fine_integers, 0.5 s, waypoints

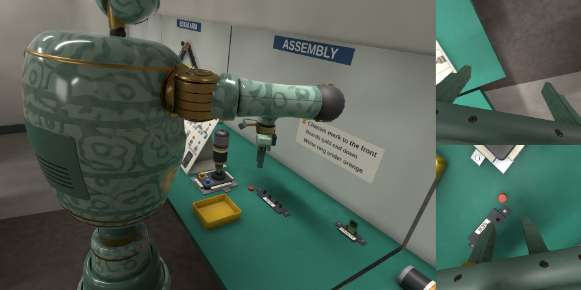R 434 -286 124, -1 0 -100, 91 42 -1, 40. L 401 400 180, 0 1 -100, -42 91 1, 110. Base. Camera -451 -568 623, 80 42 -44, 50 -86 8
43422,-28595,12394,-16893,-26351,153,3983,40099,40012,18045,-6684,30686,97,11000,0,0,0

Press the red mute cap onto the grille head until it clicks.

41416,-27583,4616,-20176,-24052,82,3983,40093,40043,18024,-6684,30688,93,11000,0,10,4
